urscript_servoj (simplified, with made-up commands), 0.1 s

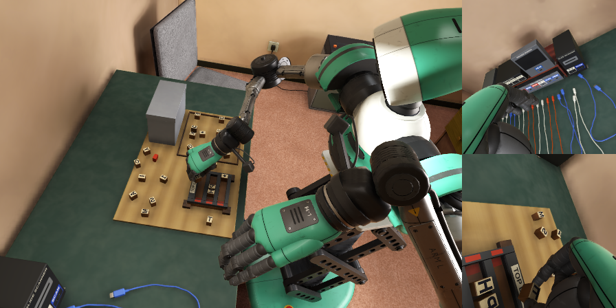R joints 54 49 -68 122 27 -78 44, 469 -132 72, 9 -24 -97, 94 34 0, 8, tips 15 29 124, 16 60 126, 7 44 65, -10 41 57, -22 41 52. L joints 104 68 -53 109 84 -104 37, 437 301 449, 0 0 -100, -100 0 0, 96, tips 15 12 123, 21 -106 124, 4 -106 125, -13 -107 122, -28 -104 102. Torso joints 282. Base. Camera 583 498 902, -21 -64 -74, -98 18 12
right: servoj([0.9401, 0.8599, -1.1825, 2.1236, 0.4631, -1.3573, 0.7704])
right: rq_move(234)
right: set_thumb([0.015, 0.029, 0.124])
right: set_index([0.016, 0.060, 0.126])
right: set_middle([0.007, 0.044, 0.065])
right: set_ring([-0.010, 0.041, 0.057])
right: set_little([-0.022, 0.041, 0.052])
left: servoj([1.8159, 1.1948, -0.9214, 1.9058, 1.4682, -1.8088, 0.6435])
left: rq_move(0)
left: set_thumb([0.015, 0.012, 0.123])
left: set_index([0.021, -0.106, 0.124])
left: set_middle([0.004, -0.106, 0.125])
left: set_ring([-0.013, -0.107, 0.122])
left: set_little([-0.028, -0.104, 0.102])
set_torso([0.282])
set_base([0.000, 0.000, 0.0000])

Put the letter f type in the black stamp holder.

right: servoj([0.8972, 0.7576, -1.1525, 2.1120, 0.3483, -1.7141, 1.1075])
right: rq_move(255)
right: set_thumb([0.017, 0.041, 0.121])
right: set_index([0.017, 0.049, 0.122])
right: set_middle([0.007, 0.044, 0.063])
right: set_ring([-0.010, 0.042, 0.056])
right: set_little([-0.021, 0.041, 0.052])
set_base([0.000, 0.000, 0.0001])
